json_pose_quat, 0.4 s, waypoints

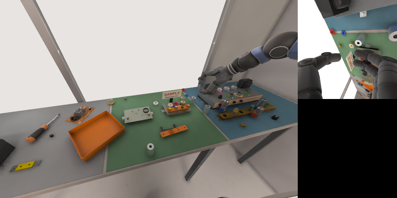R 662 -448 149, 50 38 -78, -86 22 -45, 31, tips 0 -28 159, 15 26 160, -15 26 160. Base. Head -9 37. Camera 139 -21 487, 79 -12 -60, -16 -99 -1
{"arm": {"position": [0.662, -0.448, 0.149], "rotation": [0.332, -0.623, 0.708, -0.027], "gripper": 0.031, "thumb": [0.000, -0.028, 0.159], "index": [0.015, 0.026, 0.160], "middle": [-0.015, 0.026, 0.160]}, "base": [0.000, 0.000, 0.000], "head": [-0.157, 0.644]}

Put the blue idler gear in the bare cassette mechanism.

{"arm": {"position": [0.708, -0.445, 0.128], "rotation": [0.173, -0.766, 0.617, -0.045]}}
